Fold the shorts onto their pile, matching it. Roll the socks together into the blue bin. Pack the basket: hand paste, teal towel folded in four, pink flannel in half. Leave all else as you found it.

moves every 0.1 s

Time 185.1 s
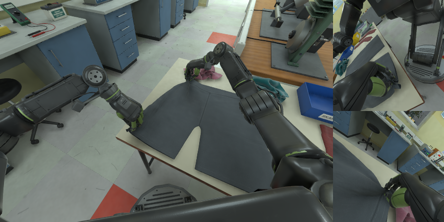C552 R530619400494600503416493554000t520549620i527560626m505554623r488554622l473556609e569580315 L462610319497600501409496542000t518451621i531443625m503444624r487448622l472446609e388571282 E492552

R501486498501500503500t501526484m500494497r500499500 L510476495501500502500
R502487498502500503500i493477490 L511477495501500503500
R503488497502500504500l500499500 L511477494501500503500e507486510
R503489496502500504500i495475489 L513477493502500503500e507484510
R503490496502500504500m501494498 L514479492502500503500
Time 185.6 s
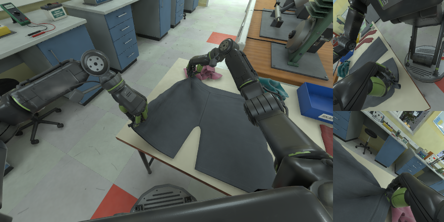C552 R531613399487599506417486554000t517551619i518562626m504554622r488553622l472555609e573581314 L468598316491600504410490542000t518451621i531443625m503444624r487448622l472446609e391564286 E492552

R504490496502500504500 L515480492502500503500
R504490497502500504500 L516480492501500503500
R504491496502500504500 L517481492501500503500
R504492496502500504500 L517483492501500502500
R505493496502500504500 L517484491502500502500
